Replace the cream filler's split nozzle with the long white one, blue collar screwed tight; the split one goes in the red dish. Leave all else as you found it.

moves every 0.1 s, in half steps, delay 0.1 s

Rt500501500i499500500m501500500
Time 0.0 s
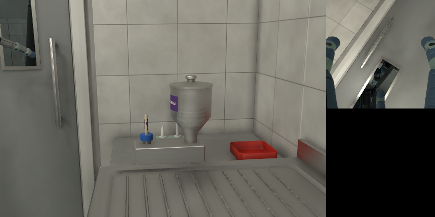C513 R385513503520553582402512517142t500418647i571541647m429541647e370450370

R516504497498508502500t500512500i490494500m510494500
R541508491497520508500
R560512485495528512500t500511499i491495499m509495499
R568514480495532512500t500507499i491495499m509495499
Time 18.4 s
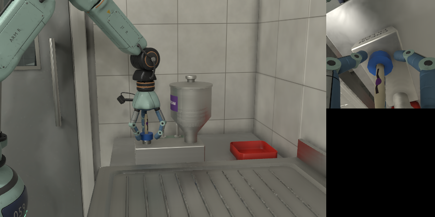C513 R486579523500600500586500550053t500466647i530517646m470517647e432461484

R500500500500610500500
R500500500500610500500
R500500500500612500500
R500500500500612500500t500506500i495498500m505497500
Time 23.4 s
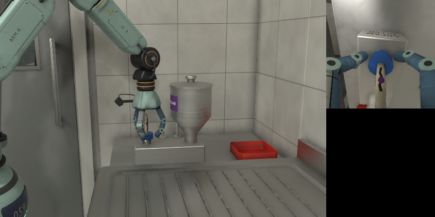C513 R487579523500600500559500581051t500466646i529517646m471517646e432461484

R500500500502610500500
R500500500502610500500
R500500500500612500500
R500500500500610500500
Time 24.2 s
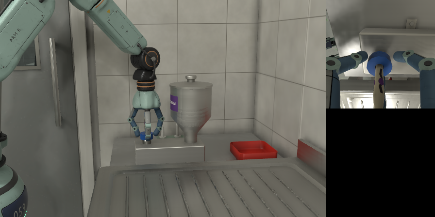C513 R487579523500600500582500442047t500469646i527516646m473516646e432461484

R500500500500560500500t500504500i497498500m504498500
R500500500500510500500t500503501m500500501
R500498500500452500500t500501500i499499500m502498499
R500500500500410500500t500508497i490494496m512492495
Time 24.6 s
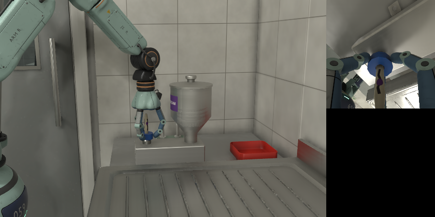C513 R486579523500600500567500426042t500471647i524514646m475515647e432461484

R500500500500392500500t500515494i481489491m521488490
R502500500500388500500t500516493i480488490m522489489
R502498500500388500500m521490490
R500498500500388500500m521491490
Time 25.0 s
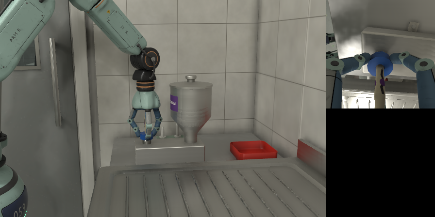C513 R486579523500600500599500488037t500473645i522513645m476512645e432461484

R500498498500388500500
R502498498500388500500
R502498500500388500500
R502498500500388500500
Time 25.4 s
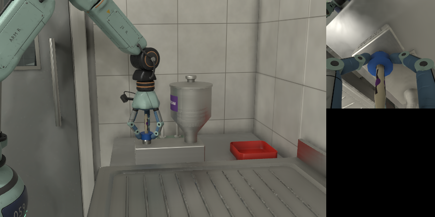C513 R486579523500600500568500573037t500473645i523513645m477513645e432461484

R502496498500388500500
R502496498500388498500
R502498500500388498500
R502496500500388498500
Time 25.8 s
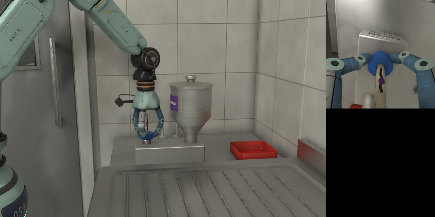C513 R486579523500600500492500600037t500473645i523513645m477513645e432461484

R502496500498386500500
R502496500498388500500
R502496500500388498500
R502496500502388498500
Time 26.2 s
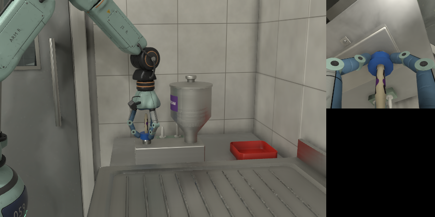C513 R486579523500600500421500561037t500473645i523513645m477513645e432461484

R502496500500386500500
R502496500500396500500
R502496500500434498500
R502496500500476498500
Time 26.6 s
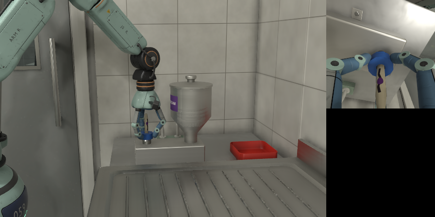C513 R486579522499600500400499498037t500474645i523513645m477513645e432461484

hold
hold
Rt500507498i489494496m511495496
Rt500499500i499500500m501500500
R502496500502508500500t500498500i502501500m498501500
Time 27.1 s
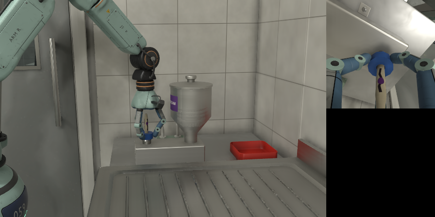C513 R486578522500600500400500493039t500473645i523514646m476514646e431461484

R502498500500522500500t500496500i503501500m497502500
R502500500500556500500
R500500500500588500500t500498500
R500500500500602500500
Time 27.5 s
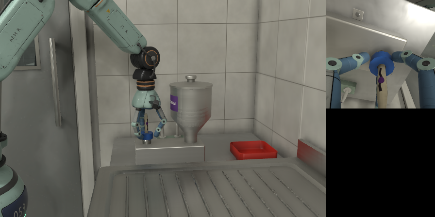C513 R487578522500600500409500541046t500469645i527515646m474516646e431461484

R498500500500606500500
R500502500500608500500
R500500500500606500500
R500500500500606500500t500499500i501501500m498500500
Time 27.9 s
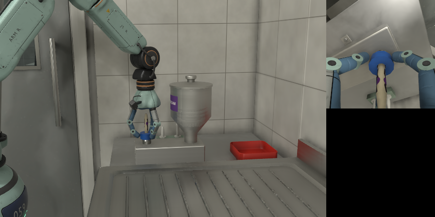C513 R487578522500600500457500590046t500469645i527515646m473516646e431461484

R500500500500606500500
R500502500502606500500
R500500500502608500500t500498501i502501500m499501500
R500500500500608500500
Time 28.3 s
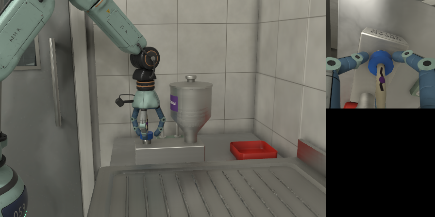C513 R487578522500600500544500590049t500468646i528516646m472516646e431460483

R500500500500606500500t500498501i502501501
R500500500500606500500
R500500500500606500500m499500500
R500500500500606500500
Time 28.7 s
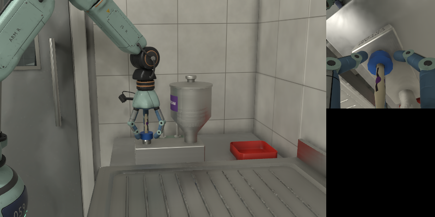C513 R486578523500600500595500531052t500467646i530517647m471517646e431461484

R500500500502606500500
R500500500502606500500
R498500500500606500500t500506500i494497500m504498501
R500502500500606500500t500501500i497499499m502500500
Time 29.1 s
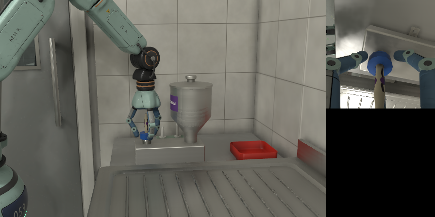C513 R486578522500600500593500463050t500467646i529517647m471516646e431461484

R500502500500598500500t500507498i490494497m509495497
R500500500500560500500t500505500i495497500m504498500
R500500500500508500500t500504501i497498501
R500498500500452500500t500502500i497499500m503498500
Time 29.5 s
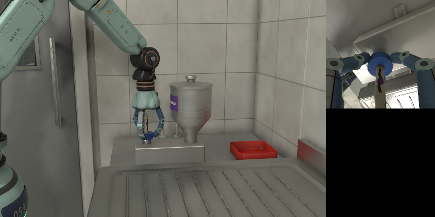C513 R486579523500600500569500428040t500472647i524514647m475515646e432461484

R500500500500410500500t500509496i488493494m512492494
R500500500500392500500t500516492i480488488m521488489
R500500500500390500500t500517493i479487489m522488489
R500498500500390500500t500516493i480488489m521489490
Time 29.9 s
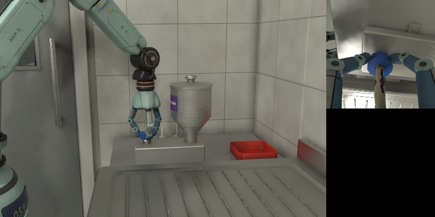C513 R486579523500600500600500503037t500473646i522513645m476513645e432461484

R500498500500390500500i481488490
R500498500500390500500
R500496500500388500500m520490490
R500496498500388500500
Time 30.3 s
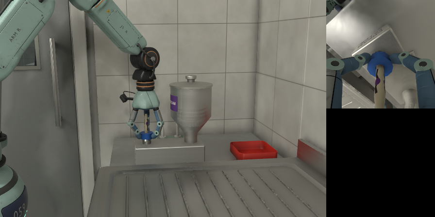C513 R486579523500600500565500576037t500473646i522513645m477513645e432461484

R500496498500390500500
R502496500500390500500
R502496500500388500500
R502496500500390498500
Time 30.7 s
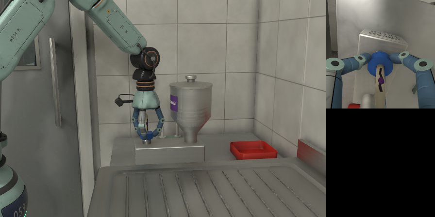C513 R486579523499600500499500600037t500473646i522513646m477514645e432461484

R502496500500390498500
R502496500500390500500
R502496500500388500500
R502496500500388498500
